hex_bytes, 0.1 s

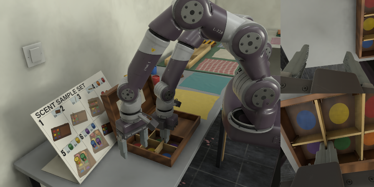R 66 608 777, -1 100 0, -85 -1 52, 3. L -52 516 620, 0 100 1, 78 0 63, 75. Base. Camera 650, -3 45 89, 100 6 0

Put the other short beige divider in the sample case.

802800826800800800FFF800800800800800800333800800800
